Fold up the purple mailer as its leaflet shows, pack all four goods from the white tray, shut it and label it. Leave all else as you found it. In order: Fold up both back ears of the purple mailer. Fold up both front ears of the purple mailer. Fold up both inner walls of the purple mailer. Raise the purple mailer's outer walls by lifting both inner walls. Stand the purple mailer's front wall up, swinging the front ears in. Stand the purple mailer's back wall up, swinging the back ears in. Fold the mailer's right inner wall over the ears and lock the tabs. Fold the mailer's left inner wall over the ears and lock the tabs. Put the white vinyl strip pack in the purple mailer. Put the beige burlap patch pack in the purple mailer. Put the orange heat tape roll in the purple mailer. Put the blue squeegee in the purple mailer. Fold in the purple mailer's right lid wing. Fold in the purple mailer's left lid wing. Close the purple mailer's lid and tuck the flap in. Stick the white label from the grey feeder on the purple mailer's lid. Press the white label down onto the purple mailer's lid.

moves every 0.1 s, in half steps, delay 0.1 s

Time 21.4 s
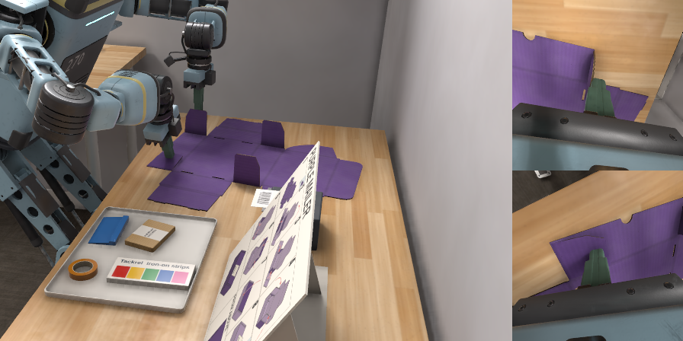C526 R452657590510594532528466590000e417595502 L467644634499600497530503595000e473589712

L482540443467500510500e490544507
L487552453463500510500
L490556465465500510500
L495538482478500505500
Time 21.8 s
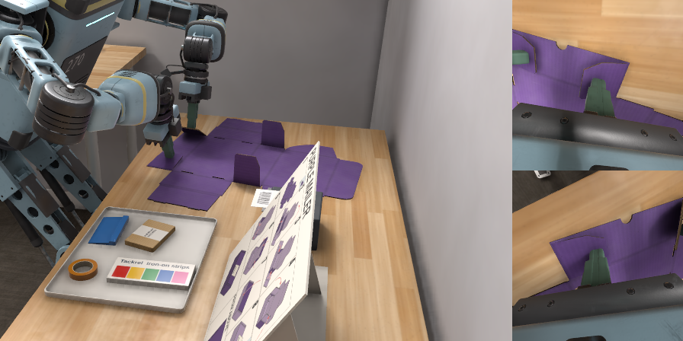C526 R453657590510594532528466590000e417595502 L464654622491596474529527592000e470600715

L498514494492500503500
hold
L500506498
R500502498498500502500 L500502500502500500500
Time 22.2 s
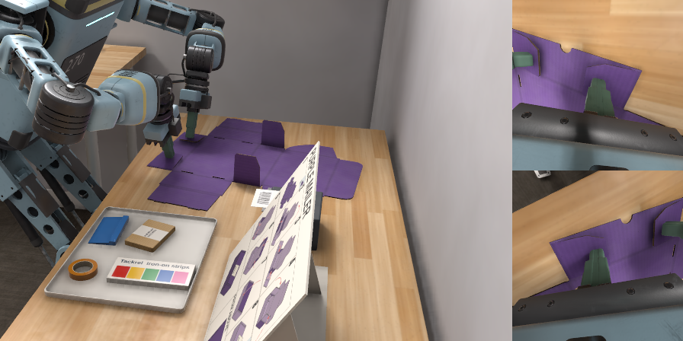C526 R453657590510594532528466590000e417595502 L464656621490594468529534590000e469601716

R495476480484500505500 L505476514516500495500
R489450457467498510500 L512450531531498490500
R484446441461498513500 L517446549539498487500
R480460435463500512500e514452503 L520462563537500488500
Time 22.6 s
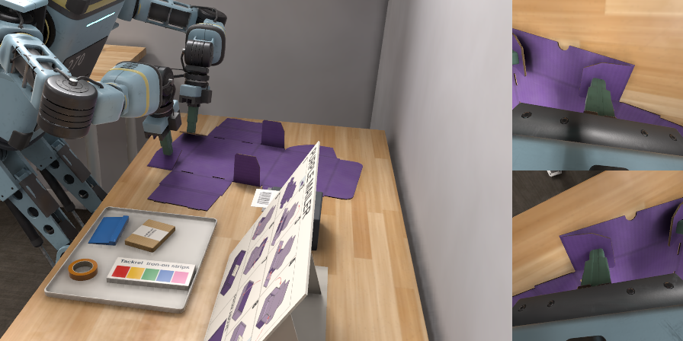C526 R451651584506598518529482594000e420588503 L465650626495598482529519594000e472593712

R477480427473500510500 L523480571528500492500
R481496421482500505500 L527494574518500497500
R497504418 L543504569
R515504417 L560506558
